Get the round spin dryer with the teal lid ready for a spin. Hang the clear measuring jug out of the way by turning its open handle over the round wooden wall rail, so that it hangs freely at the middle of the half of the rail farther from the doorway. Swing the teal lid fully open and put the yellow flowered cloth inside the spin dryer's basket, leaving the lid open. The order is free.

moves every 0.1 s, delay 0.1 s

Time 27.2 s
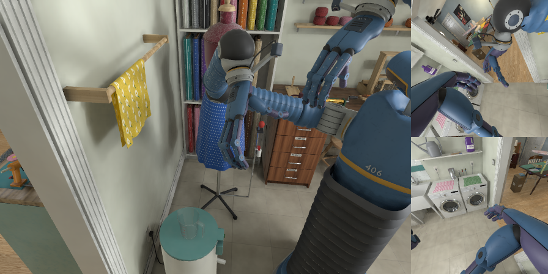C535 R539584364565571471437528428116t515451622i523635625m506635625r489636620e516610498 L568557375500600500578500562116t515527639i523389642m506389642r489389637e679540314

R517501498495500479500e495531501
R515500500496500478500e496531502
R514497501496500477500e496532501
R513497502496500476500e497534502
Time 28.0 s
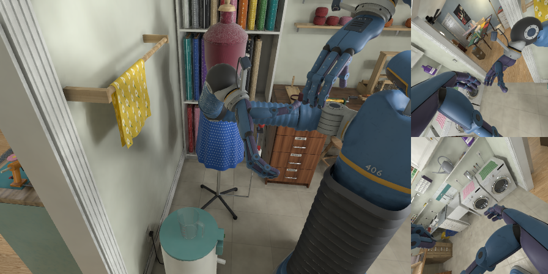C535 R551580364593513464463552423116t515451622i523635625m506635624r489636620e513636500 L568557375500600500578500562116t515527639i523389642m506389642r489389637e679540314

R501492511499500474500e502536506
R498492512499499473500e503536506
R495492514500499472500e505537509
R493493515501499472500e506537509
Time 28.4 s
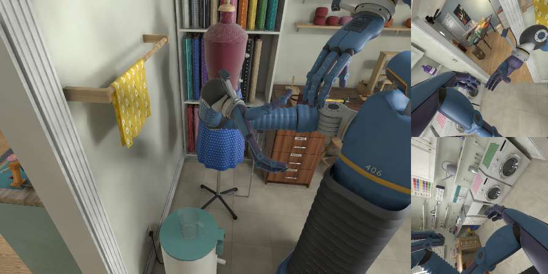C535 R550575369590476464486561422116t515451622i523635625m506635624r489636620e514650503 L568557375500600500578500562116t515527639i523389642m506389642r489389637e679540314

R490493517501499472500e507536510
R488495517501498471500e508537511
R485495518501497471500e509535511
R482496519502497471500e510534512
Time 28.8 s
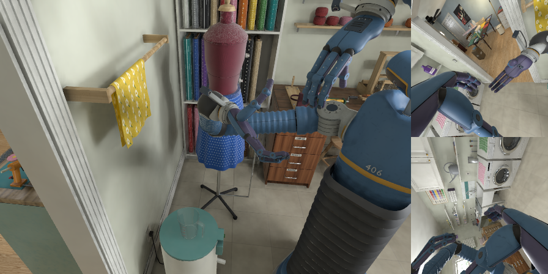C535 R545571376573442465513563424116t515451622i523635625m506635624r489636620e517664508 L568557375500600500578500562116t515527639i523389642m506389642r489389637e680540314

R481498521502497471500e512535514
R479501521502496471500e513534514
R478502521502496471500e514532514
R476504521502496471500e515532515
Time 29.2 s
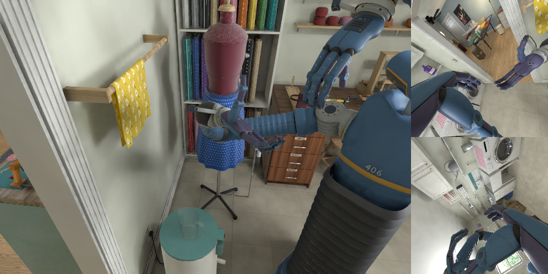C535 R534570385544418465542554427116t515451622i523635625m506635624r489636620e521676515 L568557375500600500578500562116t515527639i523389642m506389642r489389637e680540314

R476506522502495472500e515530515
R475509522503494472500e516530516
R475511523503494472500
R476513523502494472500
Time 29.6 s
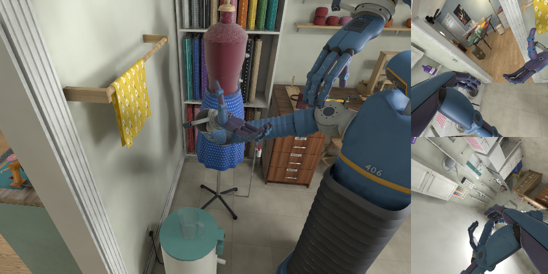C535 R521572394509408462566534433116t515451622i523635625m506635624r489636620e528688523 L568557375500600500578500562116t515527639i523389642m506389642r489389637e680540314

R476515522502494472500
R478517521502494473500
R479518521501494473500e521525516
R480519521501493473500e521524516
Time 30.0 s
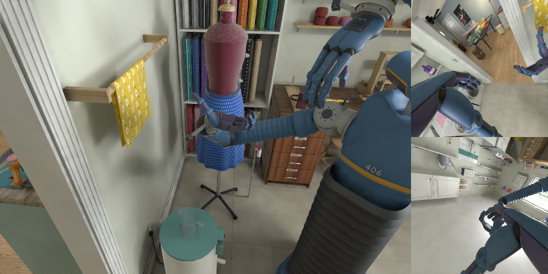C535 R508580404475413458580506441116t515451622i523635625m506635624r489636620e535696532 L568557375500600500578500562116t515527639i523389642m506389642r489389637e680540314

R481521521501493474500e521521518
R483522521501493474500e521518519
R485522520501493474500e521516519
R486523519501493475500
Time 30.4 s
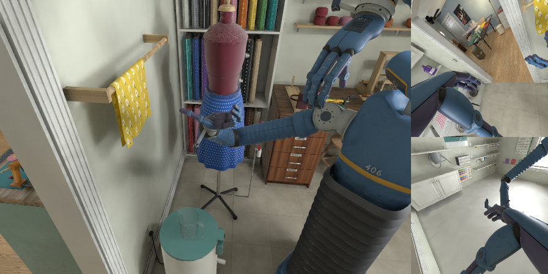C535 R498590412448429452582475449116t515451622i523635625m506635624r489636620e544704541 L568557375500600500578500562116t515527639i523389642m506389642r489389637e679541314

R488525517501494476500
R489527516501494476500
R491528515501494475500
R492529514501495475500
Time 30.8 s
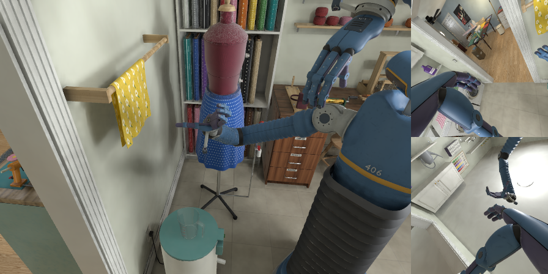C535 R490603420432453444572447456116t515451622i523635625m506635624r489636620e552708550 L568557375500600500578500562116t515527639i523389642m506389642r489389637e680541314

R492532512502496475500
R493534511502496476500
R494536510502497476500
R495538509503497476500
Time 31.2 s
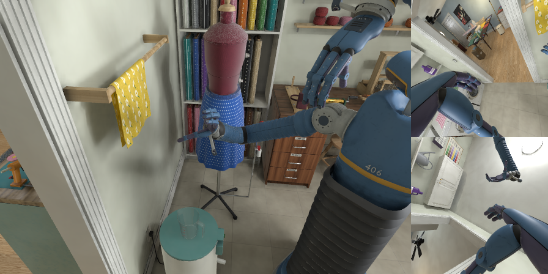C535 R486619425424481438552425459116t515451622i523635625m506635624r489636620e561711558 L568557375500600500578500562116t515527639i523389642m506389642r489389637e680541314

R496539509503498476500
R498540509503499476500
R499542509504499476500
R500542509505500477500
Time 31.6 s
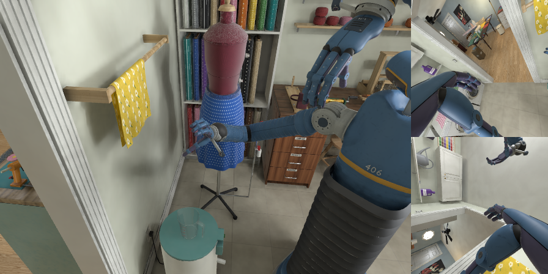C535 R483638429425511435523413458116t515451622i523635625m506635624r489636620e569712565 L568557375500600500578500562116t515527639i523389642m506389642r489389637e680541314

R501543509505501478500
R502546509505501479500e516496516
R502548510506502480500
R502549511507503480500
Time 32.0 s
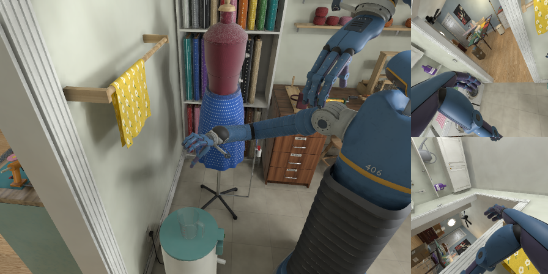C535 R484659433433539437494413452116t515451622i523635625m506635624r489636620e576712571 L568557375500600500578500562116t515527639i523389642m506389642r489389637e679541314

R503552512508503481500
R504553513509503482500
R505555514510504482500
R506555515510504483500e513501508
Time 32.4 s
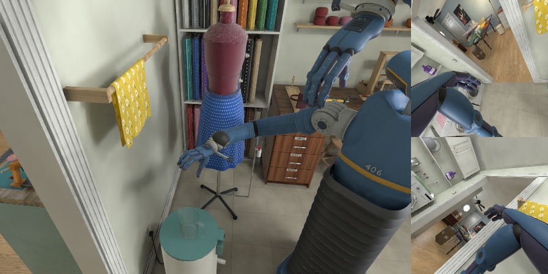C535 R485683439445563445469424444116t515451622i523635625m506635624r489636620e582710577 L568557375500600500578500562116t515527639i523389642m506389642r489389637e679541314

R507555517510504484500
R508554518511504486500
R510551518511504487500e511499507
R511548518511503487500e510500505
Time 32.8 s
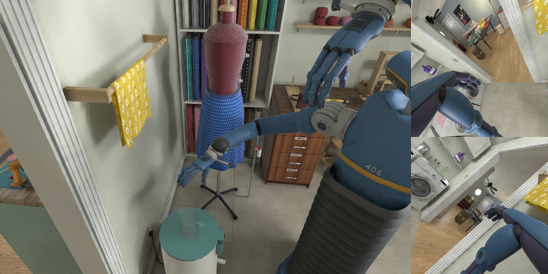C535 R488709446459581458449442436116t515451622i523635625m506635624r489636620e588710581 L568557375500600500578500562116t515527639i523389642m506389642r489389637e679541314

R512545518510503488500e509499505
R512541518510502489500e508499506
R513537517509502490500
R512532515508502492500
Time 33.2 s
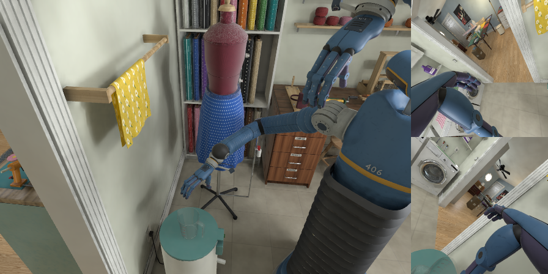C535 R493730455473592473438462431116t515451622i523635625m506635624r489636620e592710583 L568557375500600500578500562116t515527639i523389642m506389642r489389637e679540314

R511527513507502493500e505499503
R510523512506501494500e505500502
R509518510505501495500e504500502
R508514508504501496500e502499502
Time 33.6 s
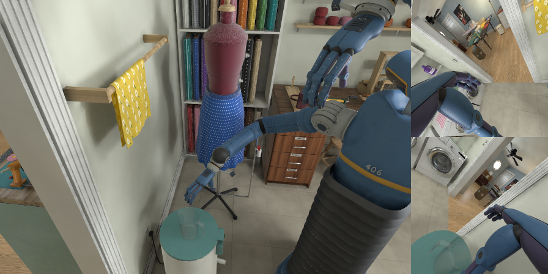C535 R498743462483597483433476430116t515451622i523635625m506635624r489636620e595710585 L568557375500600500578500562116t515527639i523389642m506389642r489389637e679540314

R506510506503500497500e501499501
R504505504502500498500
hold
hold
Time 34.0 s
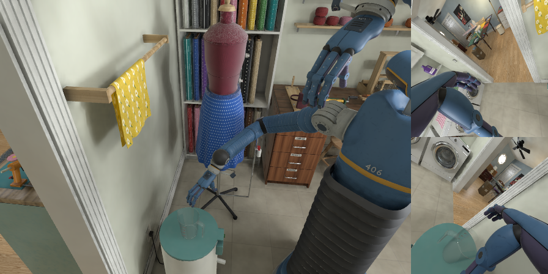C535 R500748465488598487432482429116t515451622i523635625m506635624r489636620e596710585 L568557375500600500578500562116t515527639i523389642m506389642r489389637e679540314

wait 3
R502497500
R503496500
hold
hold
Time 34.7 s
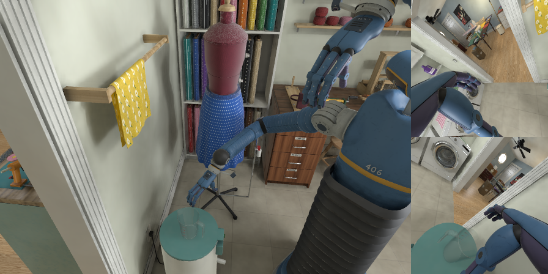C535 R501748465488598487431483429116t515451622i523635625m506635624r489636620e596710585 L568557375500600500578500562116t515527639i523389642m506389642r489389637e679541314

hold
R496499498t500501500i500499500r500498502
R490500497t500504503i500497502m500498501
R482503494500499500500t500500501i500499501m500498502r500499501
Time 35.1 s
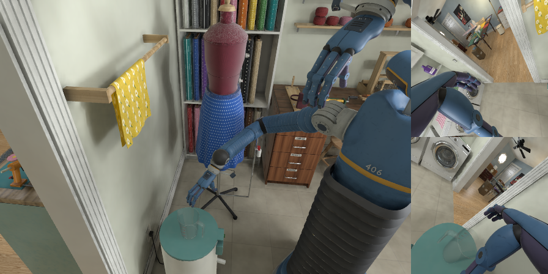C535 R499748464488598488431483429116t515451622i523634625m506635625r489635621e596710585 L568557375500600500578500562116t515527639i523389642m506389642r489389637e679541314

R475507492500498500500t500502502i500498501m500499501
R469515491500498500500t500507505i500494502m500497501
R468522490500498500500t500499499i500500501m500500501
R472529491500498501500i500502500
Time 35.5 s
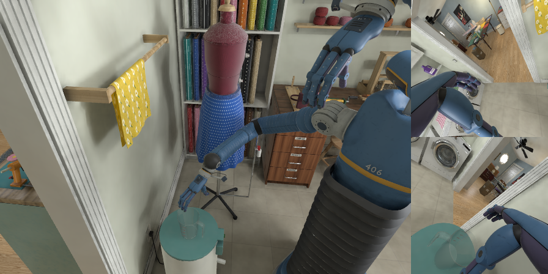C535 R488754461489599488433483428116t515456627i523629627m506632626r489634622e587709581 L568557375500600500578500562116t515527639i523389642m506389642r489389637e679540314

R479534494500498501500m500501500
R488537496
R494536498
R498530499
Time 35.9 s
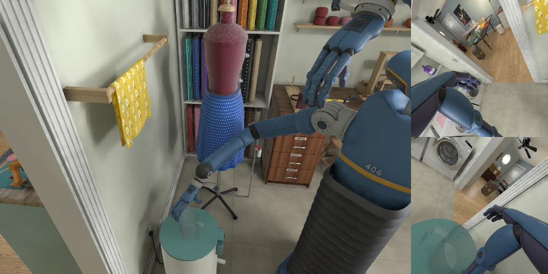C535 R480769458489599488435483426116t515452623i523633627m506633627r489634621e581713574 L568557375500600500578500562116t515527639i523389642m506389642r489389637e680540314

R501523500
R501514500
R501508500
R501502499
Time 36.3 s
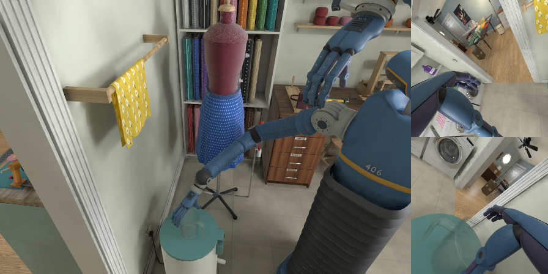C535 R479778458489599487435483426116t515452623i523633627m506633626r489634621e583718571 L568557375500600500578500562116t515527639i523389642m506389642r489389637e680540314

hold
R501498500
Rt500500501i500499501m500498501r500498502
Rt500503504i500495504m500495504r500495504
Rt500504504r500495504
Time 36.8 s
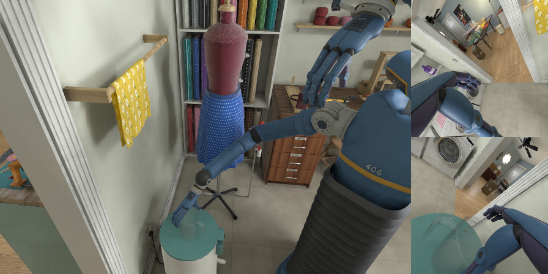C535 R479779458489599487435483426116t515452624i523632627m506632627r489633623e583718571 L568557375500600500578500562116t515527639i523389642m506389642r489389637e679540314

Rt500504504i500495504m500496504r500495504
Rt500504504i500496504m500496504r500495504
Rt500503503i500496504m500495504r500495504
Rt500505504i500495504m500495504r500495504
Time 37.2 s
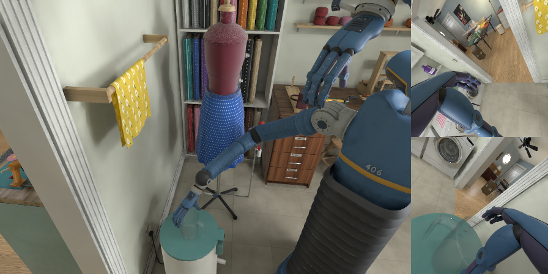C535 R479779458489599487435483426116t515458630i523626633m506626633r490626628e583718571 L568557375500600500578500562116t515527639i523389642m506389642r489389637e679540314

Rt500506503i500494504m500495504r500495503
Ri500494504m500495503r500495503
Ri500494503m500494503r500495503
Rt500496498i500494503m500494503r500496503
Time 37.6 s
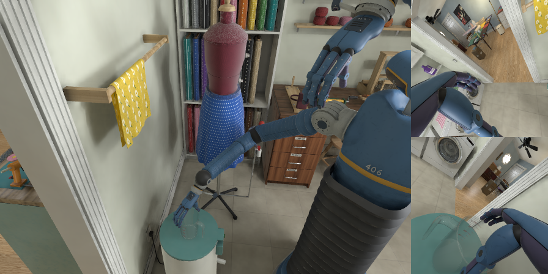C535 R479779458489599487435483426116t515463633i523619638m506619638r490620633e583718571 L568557375500600500578500562116t515527639i523389642m506389642r489389637e679540314

Ri500494503m500495503r500496503
Rt500496498i500495503m500495503r500495503
Ri500495502m500495502r500495502
Ri500495500m500495501r500494501
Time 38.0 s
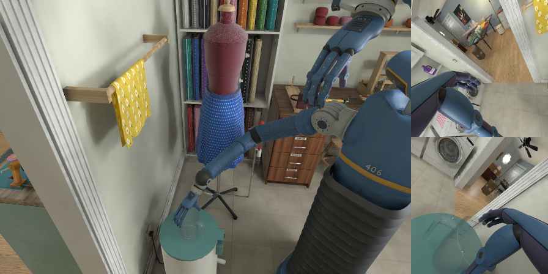C535 R479779458489599487435483426116t515459631i523612642m506612641r490614636e583718571 L568557375500600500578500562116t515527639i523389642m506389642r489389637e679540314

Ri500499500m500495500r500495501
Ri500502500m500495500r500496500
Rm500495500r500494500
Rt500504502i500496500m500499500r500495500
Rt500515508i500488502m500496501
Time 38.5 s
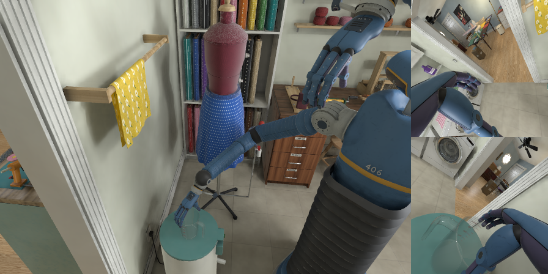C535 R479779458489599487435483426116t515459631i523611642m506606642r490606637e583718571 L568557375500600500578500562116t515527639i523389642m506389642r489389637e679540314

Rt500528512i499479502m500491500
Rt500537513i499474502m500485500
Ri499474502m500484500
Rt500536508i499468499m500478498r500497500
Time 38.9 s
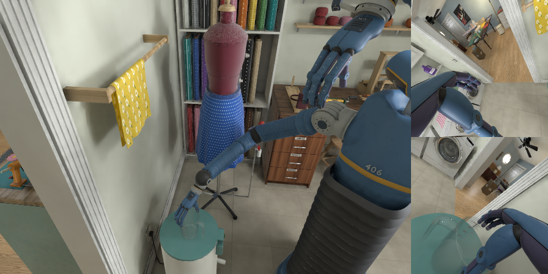C535 R479779458489599487435483426116t515471638i523605643m506605642r490603637e583718571 L568557375500600500578500562116t515527639i523389642m506389642r489389637e679540314

Rr500493500
Ri498467499m500477498r500493501
Ri498465500m499475499
hold
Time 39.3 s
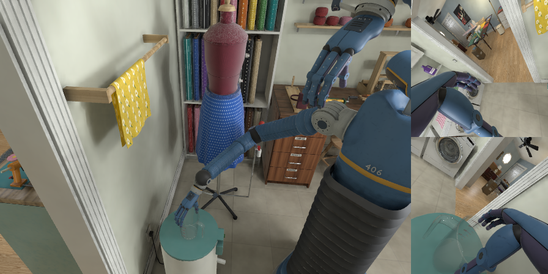C535 R479779458489599488435484426115t516478640i523608641m506608642r489604637e583718571 L568557375500600500578500562116t515527639i523389642m506389642r489389637e679540314

R501495500t499528505i498466501r500493501
R501491500
R501483500499501500500t498527505i499465501m500473499r501493501
R502474500499503501500e503501501
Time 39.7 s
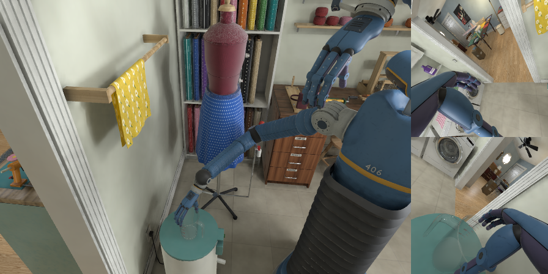C535 R479777458489599488435483426116t516478640i523609641m506608642r489605637e583718571 L568557375500600500578500562116t515527639i523389642m506389642r489389637e679540314

R502465501500507502500t498525505i499464501
R503458502500511503500
R503453502500514505500
R504453503500516508500
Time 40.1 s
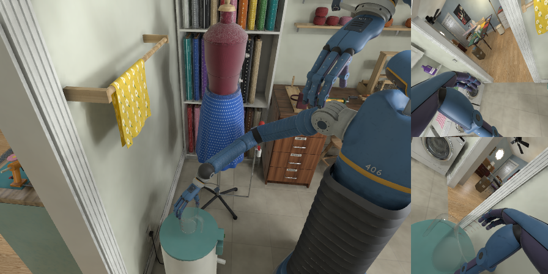C535 R479763459484598489427481435116t516477640i523609641m506608642r490605638e586719572 L568557375500600500578500562116t515527639i523389642m506389642r489389637e680540314

R505454505500517510500i498462501
R506455507500516510500
R506455507499516511500
R506455508499516511500
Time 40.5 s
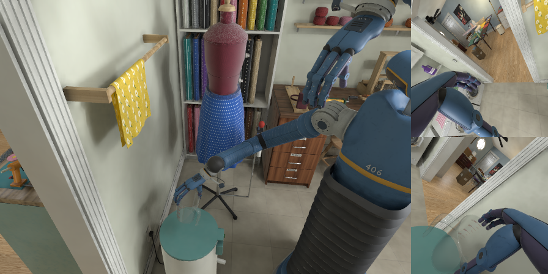C535 R480744462469595493417470454116t516477640i523609641m506608642r490605638e594729567 L568557375500600500578500562116t515527639i523389642m506389642r489389637e679540314

R507456509498516511500
R507456509498516512500
R506456510497515512500
R506456510496515512500
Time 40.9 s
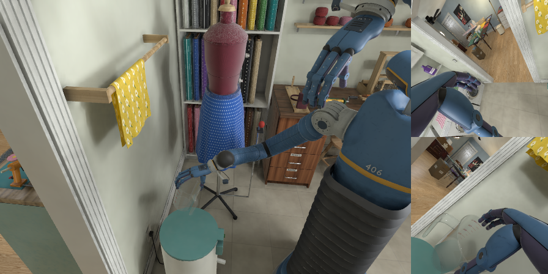C535 R482726466453588499415454475116t516477640i523609641m506608642r490605638e600739558 L568557375500600500578500562116t515527639i523389642m506389642r489389637e679540314

R506457511496515512500
R507457511496515512500e503516475
R507457512495515512500e500514476
R507457513494514512500
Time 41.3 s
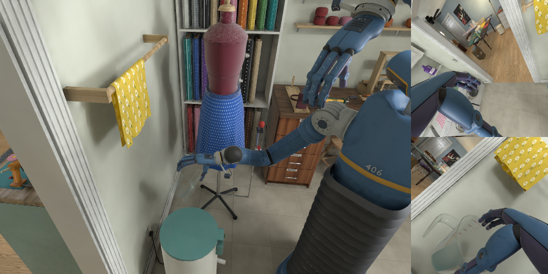C535 R483708472439579504421439497116t516477640i523609641m506608642r490605638e603747548 L568557375500600500578500562116t515527639i523389642m506389642r489389637e679540314

R506458513493514512500
R506458513493514512500e495511472
R506458513493513512500
R507457514492513512500
